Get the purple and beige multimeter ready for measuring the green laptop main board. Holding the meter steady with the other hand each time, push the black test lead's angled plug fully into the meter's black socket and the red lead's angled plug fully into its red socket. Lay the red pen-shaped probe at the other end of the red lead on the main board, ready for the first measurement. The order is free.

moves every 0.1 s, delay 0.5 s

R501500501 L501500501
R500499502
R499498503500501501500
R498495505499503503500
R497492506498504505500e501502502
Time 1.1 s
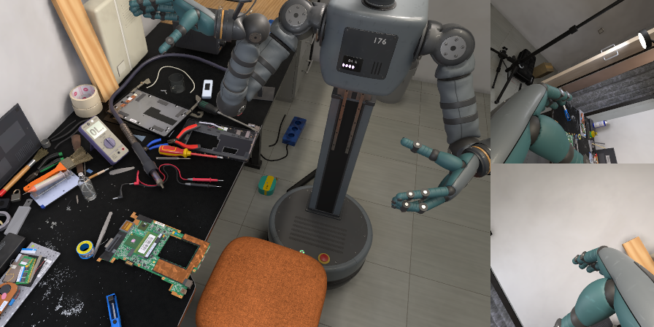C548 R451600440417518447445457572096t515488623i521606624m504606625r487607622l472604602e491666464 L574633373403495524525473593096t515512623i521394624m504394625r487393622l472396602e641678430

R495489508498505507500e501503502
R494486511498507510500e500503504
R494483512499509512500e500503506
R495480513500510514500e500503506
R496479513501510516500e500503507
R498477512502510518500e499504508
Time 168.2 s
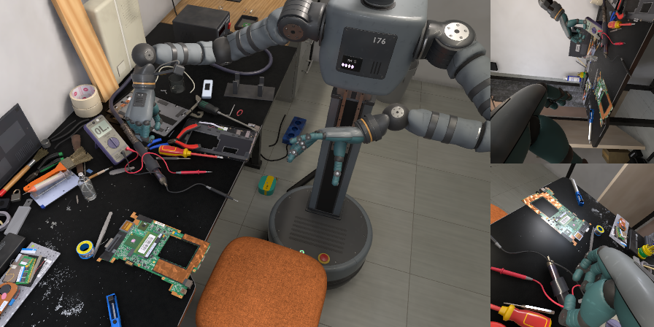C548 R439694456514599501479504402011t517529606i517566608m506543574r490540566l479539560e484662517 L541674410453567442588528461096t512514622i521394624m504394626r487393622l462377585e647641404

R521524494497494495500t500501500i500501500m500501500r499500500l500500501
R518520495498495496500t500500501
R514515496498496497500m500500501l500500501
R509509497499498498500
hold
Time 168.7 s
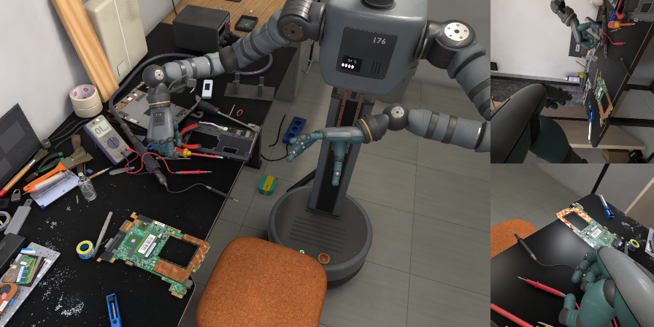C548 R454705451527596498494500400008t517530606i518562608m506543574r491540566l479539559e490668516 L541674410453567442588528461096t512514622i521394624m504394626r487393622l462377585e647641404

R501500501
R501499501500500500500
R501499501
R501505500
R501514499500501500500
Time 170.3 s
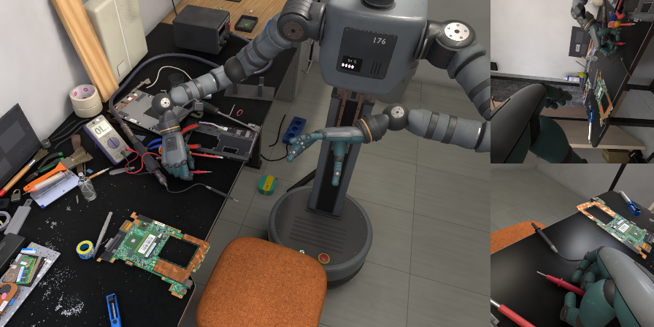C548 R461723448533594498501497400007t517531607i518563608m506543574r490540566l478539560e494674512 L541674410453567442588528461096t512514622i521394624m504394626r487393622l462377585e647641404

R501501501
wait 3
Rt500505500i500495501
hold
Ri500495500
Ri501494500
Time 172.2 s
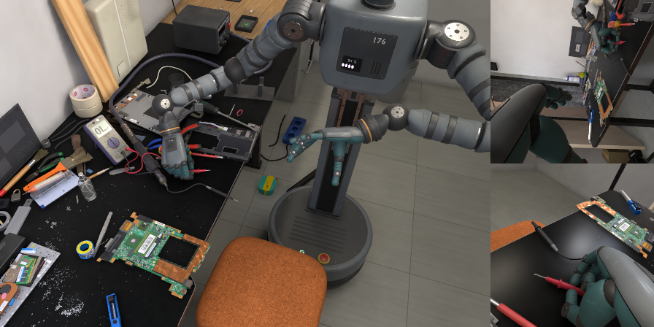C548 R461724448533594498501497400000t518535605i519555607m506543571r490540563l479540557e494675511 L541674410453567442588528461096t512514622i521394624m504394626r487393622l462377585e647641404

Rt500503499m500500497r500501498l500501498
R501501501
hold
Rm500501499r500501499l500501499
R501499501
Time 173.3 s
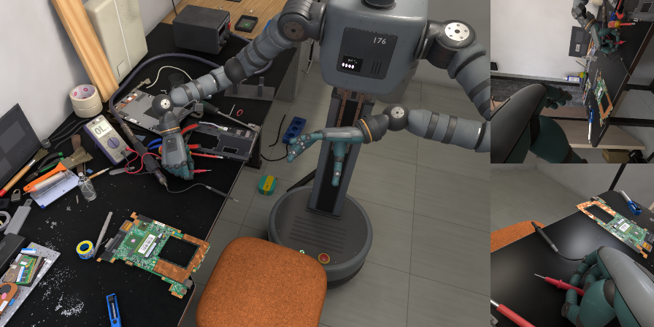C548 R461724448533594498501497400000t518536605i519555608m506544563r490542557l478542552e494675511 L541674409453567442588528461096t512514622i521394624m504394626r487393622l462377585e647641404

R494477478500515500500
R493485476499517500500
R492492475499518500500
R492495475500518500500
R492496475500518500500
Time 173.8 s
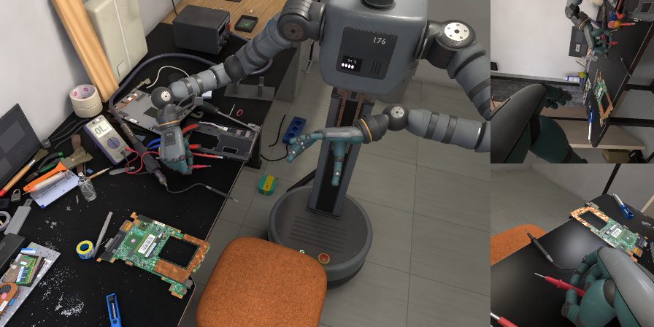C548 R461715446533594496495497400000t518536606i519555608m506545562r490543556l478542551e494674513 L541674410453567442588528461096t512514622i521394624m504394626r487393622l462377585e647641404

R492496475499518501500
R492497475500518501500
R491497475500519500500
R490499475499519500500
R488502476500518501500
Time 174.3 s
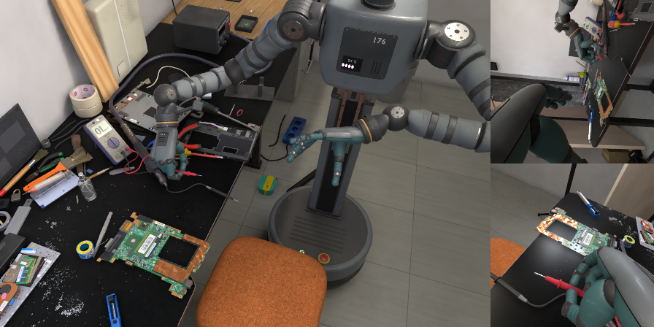C548 R456708432530594486465497406000t518536606i519555608m506545562r490543556l478542551e493675508 L541674409453567442588528461096t512514622i521394624m504394626r487393622l462377585e647641404

R486504477500518500500t501504499i501495498
R484505478500518500500
R484507478500518501500
R484508477500518501500
R484509478500518500500
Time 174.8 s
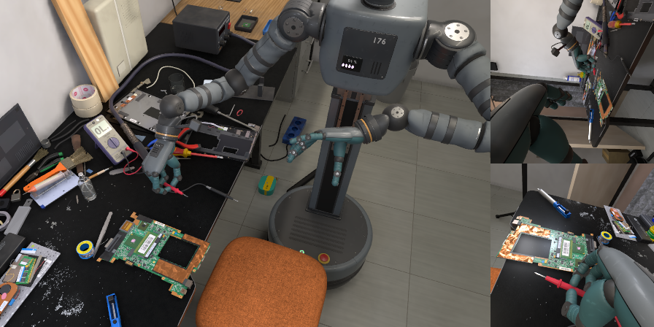C548 R451707417523594476435497424000t518536606i519555608m506545562r490543556l478542551e495678498 L541674409453567442588528461096t512514622i521394624m504394626r487393622l462377585e647641404

R485510479500517501500
R486513481500516501500
R490514485500513501500
R493512490500509501500
R497507494500505501500
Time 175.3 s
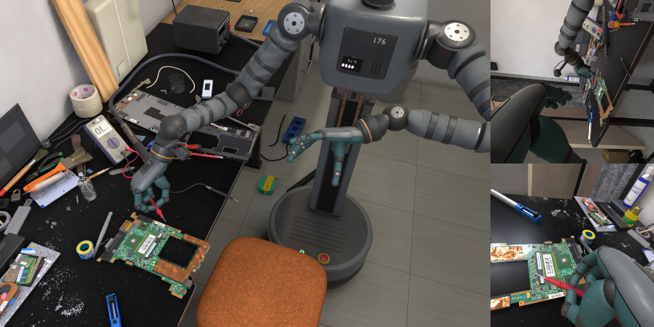C548 R441711404514594470413497450000t518536606i519554608m506545562r490543556l478542551e496678483 L541674409453567442588528461096t512514622i521394624m504394626r487393622l462377585e647641404

R500502498
R501500501
hold
hold
hold
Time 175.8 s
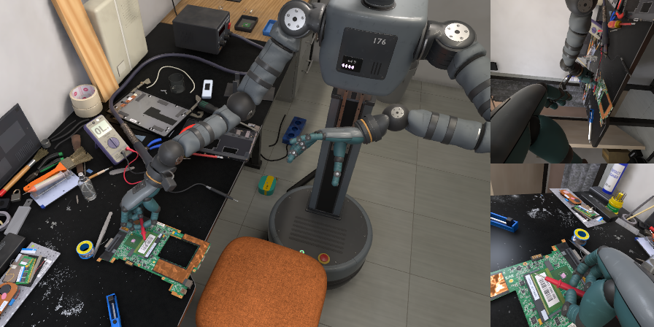C548 R434718394506594468403497474000t518536606i519554608m506545562r490543556l478542551e498675468 L541674409453567442588528461096t512514622i521394624m504394626r487393622l462377585e647641404

hold
R501499501
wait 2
R501499501
R501501501
R501503501
R501504501
R502505501
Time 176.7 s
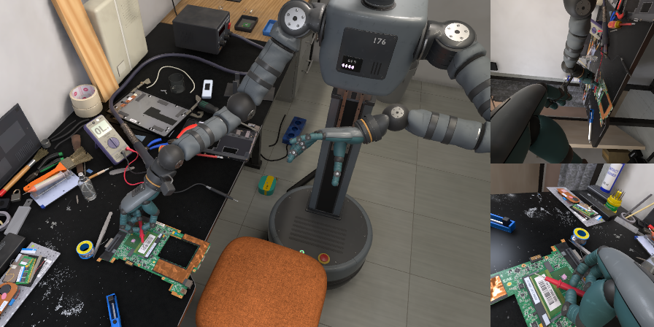C548 R433719393505595468403497476000t518536606i519554608m506545562r490543556l478542551e498674467 L541674409453567442588528461096t512514622i521394624m504394626r487393622l462377585e647641404

R502505500
R501505501
R501504501
R501503501
R502502501
R502502501
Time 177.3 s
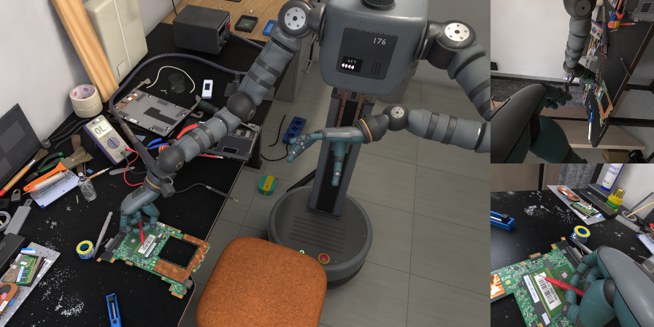C548 R433721394505594468403497476000t518536606i519554608m506545562r490543556l478542551e498674467 L541674409453567442588528461096t512514622i521394624m504394626r487393622l462377585e647641404

hold
hold
R501499501500500500500
hold
hold
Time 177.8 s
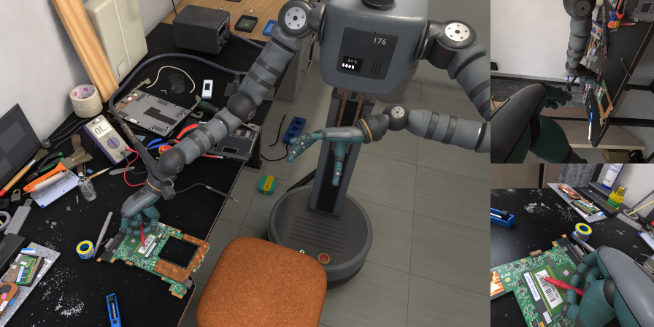C548 R433723393505594467403496476000t518536606i519554608m506545562r490543556l478542551e498674467 L541674410453567442588528461096t512514622i521394624m504394626r487393622l462377585e647641404

L501499501
R501499501
hold
hold
hold
Rt500503499i500497498
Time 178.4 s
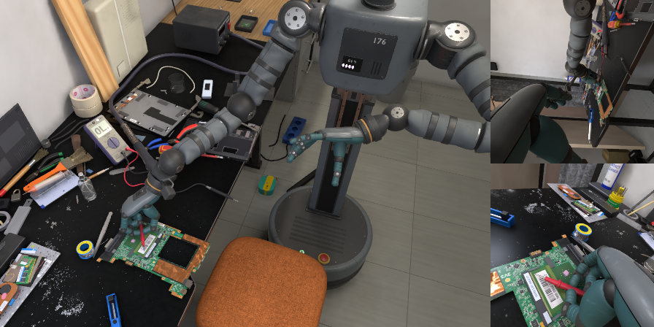C548 R433723393505594467403496476000t518536606i519554608m506545562r490543556l478542551e498674467 L541674409453567442588528461096t512514622i521394624m504394626r487393622l462377585e647641404

Rt500501500i500499500
Rt500499500i500501500
Rt500498500i500501500
Rt500498500i500502500
Rt500497500i500503500
Rt500494501i499508500m500499502r500499502l500500501
Rm500498507r500499504l501498503
Rt499499500m500498507l500499503
Rm500499507r500499506l501498505
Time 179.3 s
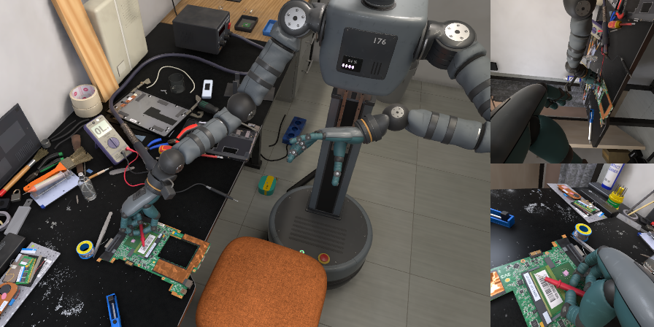C548 R433722393505594467403496476002t518534606i519555608m506545562r490543556l478542551e498674467 L541674409453567442588528461096t512514622i521394624m504394626r487393622l462377585e647641404

Rm500500505l500500503
Ri500500499r500499505l500500503
Rm500501502r500500502l500500502
Rr500500502l501499502
Rm500500501l501500501
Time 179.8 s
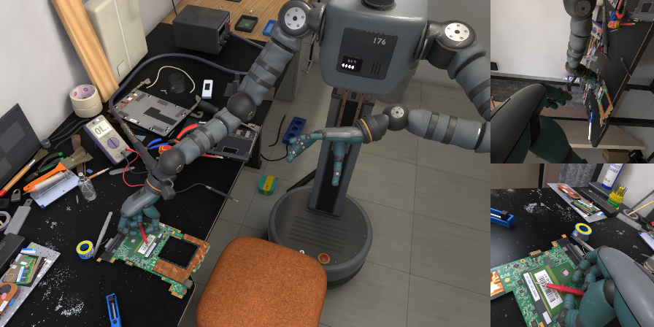C548 R433723393505594467403496476010t518529607i518563608m506543569r490541560l478540554e498674467 L541674409453567442588528461096t512514622i521394624m504394626r487393622l462377585e647641404

R502496501l501500501
R502493501
R502489501
R504484503
R512477509500496500500
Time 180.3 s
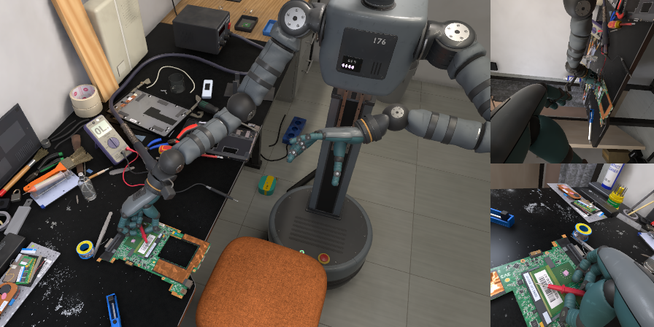C548 R433723393505594467403496476009t517530607i518563607m507544574r490540566l479539559e498674467 L541674409453567442588528461096t512514622i521394624m504394626r487393622l462377585e647641404

R519475513500493500500
R514484510500494500500
hold
R501499501
hold
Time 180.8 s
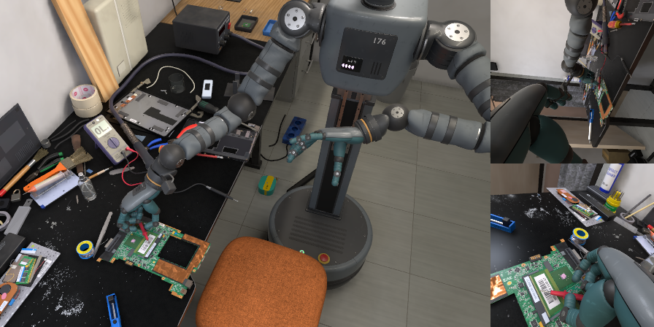C548 R434717394505594467403496475009t517530607i518563607m507543574r490540566l479539559e499675468 L541674409453567442588528461096t512514622i521394624m504394626r487393622l462377585e647641404

hold
R514494511500494500500
R528490521500488500500
R534491525500485500500
R535495525500485500500
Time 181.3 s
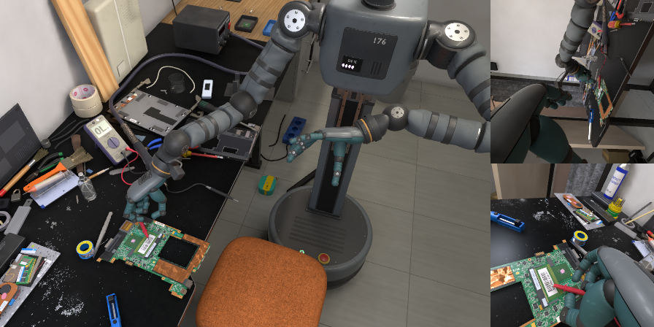C548 R439712397507594468405496469009t517530607i518563607m507543574r490540566l479539559e500678474 L541674409453567442588528461096t512514622i521394624m504394626r487393622l462377585e647641404

R535497524500485500500
R535497524500485499500
R535497524500485499500
R535498525500485500500
R534501525501485500500
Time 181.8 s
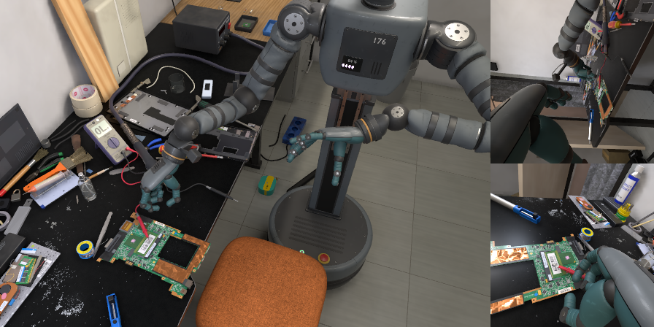C548 R450709406512594469412496453009t517530607i518563607m507543574r490540566l479539559e502682484 L541674410453567442588528461096t512514622i521394624m504394626r487393622l462377585e647641404

R533504523501485500500
R529510520500487500500
R524514516500490499500
R517513512500493499500
R511510508500495500500
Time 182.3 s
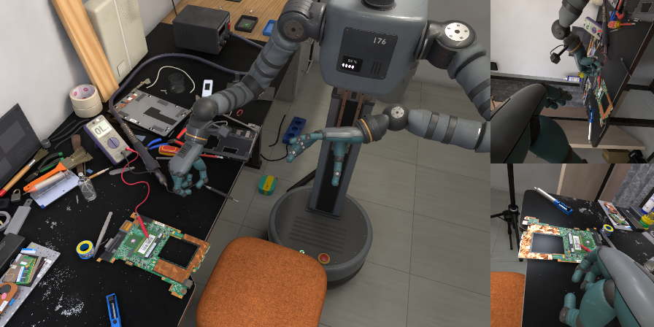C548 R469708419520594474428496431009t517530607i518563607m507543574r490540566l479539559e507684503 L541674410453567442588528461096t512514622i521394624m504394626r487393622l462377585e647641404

R506506505
hold
hold
hold
hold
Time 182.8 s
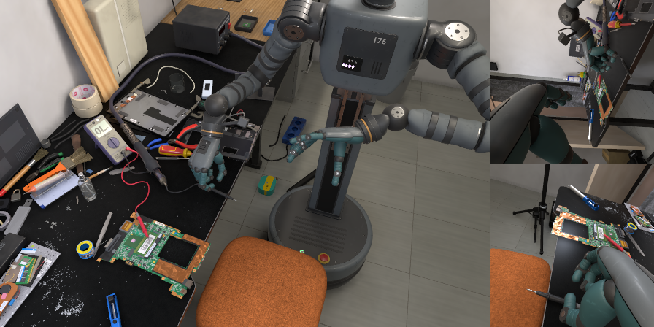C548 R481713429525595479443496418009t517530607i518563607m507543574r490540566l479539559e512682517 L541674410453567442588528461096t512514622i521394624m504394626r487393622l462377585e647641404

R501509500500496500500
R501519500500492500500
R501519500
R501513500
R501509501
R501506501
R501503501
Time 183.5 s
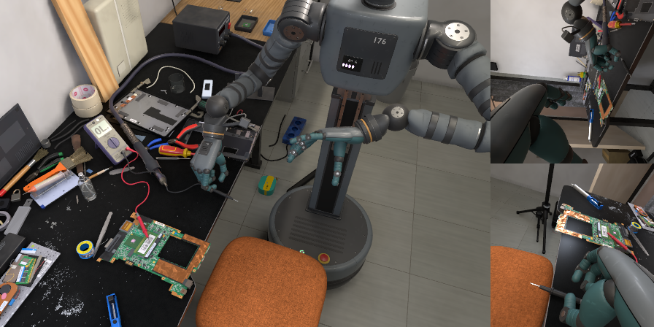C548 R482716429525595480446497416009t517530607i518563607m507543574r490540566l479539559e512682518 L541674409453567442588528461096t512514622i521394624m504394626r487393622l462377585e647641404

hold
hold
hold
hold
R501500500
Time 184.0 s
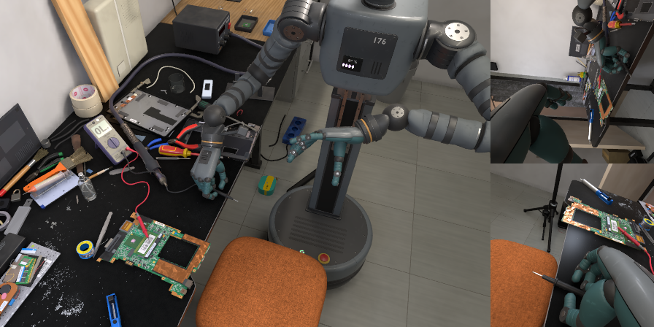C548 R482723429526595481450497414009t517530607i518563607m507543574r490540566l479539559e512682518 L541674410453567442588528461096t512514622i521394624m504394626r487393622l462377585e647641404

hold
hold
R501500501
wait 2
Rt500503500i500498501
Rt500505500i500495501
Ri500495500
Ri501494500
Rt500502500i501494500
Ri501495500
Rt500498499i500499499
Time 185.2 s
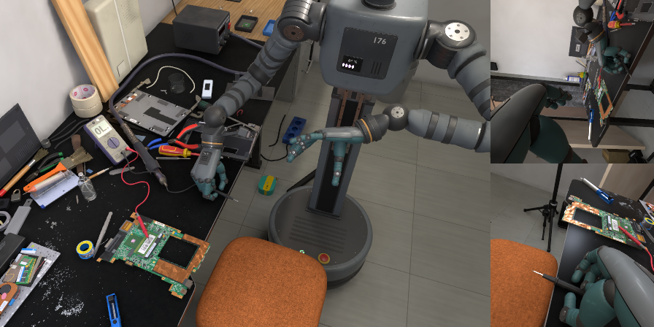C548 R482724429526595481450497414007t517531607i518563608m507543574r490540566l479539559e512682518 L541674410453567442588528461096t512514622i521394624m504394626r487393622l462377585e647641404

Rt500500498i500498497m500500499r500500499l500500499
Rt501503497i501496497m500500497r500500497l500500497
Rt501504498
R501500500t501504499m500500497r500500497l501500497
Ri500496499m500500497r500500497l501500498
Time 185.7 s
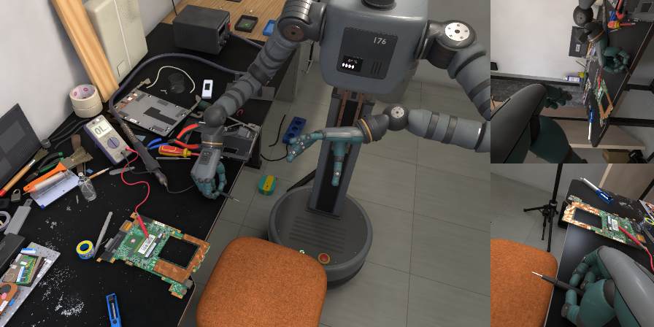C548 R482724429526595481450497414000t517535607i519555609m507543574r490540566l479539559e512682518 L541674409453567442588528461096t512514622i521394624m504394626r487393622l462377585e647641404

Rt500504499m500500497l500500498
R501500501i500495498m500500497r500500497l500500498
Rm500500497l500500498
Rm500500497r499500497l500501498
hold
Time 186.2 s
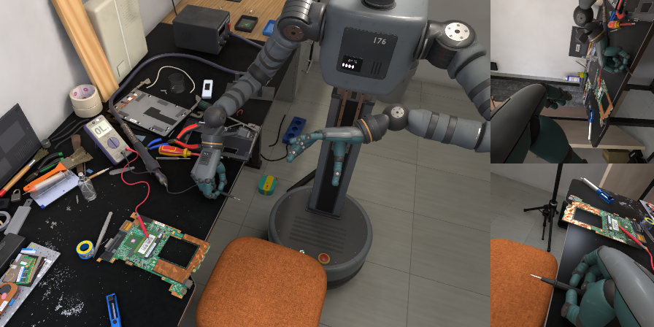C548 R482724429526595481450497414000t518535605i519555607m507543570r491540563l479540556e512682518 L541674410453567442588528461096t512514622i521394624m504394626r487393622l462377585e647641404

Rm500500497r500501498l500501498
hold
hold
R501497501m500502499r499501499l500501499
R500493501500499500500
R495491503500496500500
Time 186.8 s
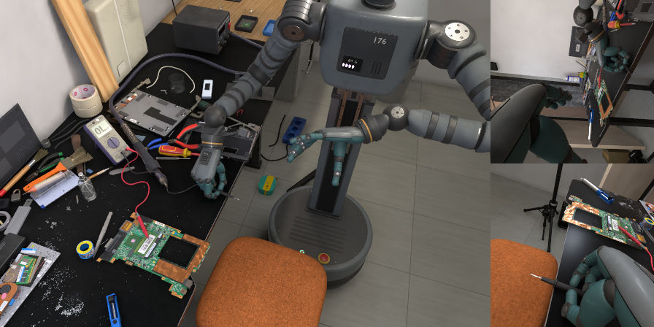C548 R482724429526595481450497414000t518535606i519554608m507543565r490540558l479540553e512682518 L541674409453567442588528461096t512514622i521394624m504394626r487393622l462377585e647641404

R489491505500492500500r500502499
R484494508500488500500
R480497510499485500500
R479500511499485500500
R480501510500486500500
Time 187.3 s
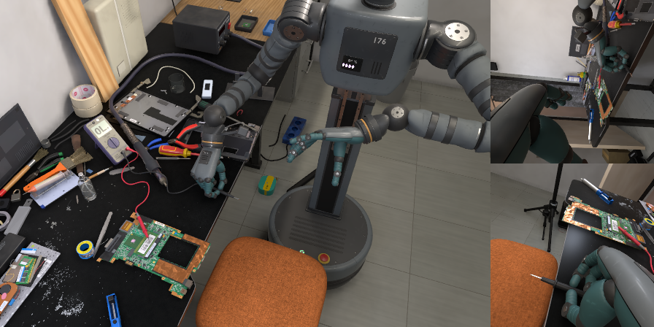C548 R482723429527595481450497413000t518535606i519554608m507545563r490542556l478542551e512682518 L541674409453567442588528461096t512514622i521394624m504394626r487393622l462377585e647641404

R485503507500489500500
R491505505500493501500
R497506503500497501500
R500505502
hold
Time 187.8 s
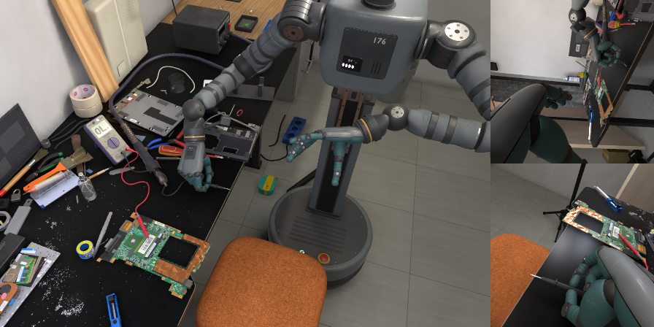C548 R473721434530594487471497404000t518535606i519554608m507545563r490543556l478542551e500675519 L541674410453567442588528461096t512514622i521394624m504394626r487393622l462377585e647641404

hold
R501500500
hold
hold
Ri501496498
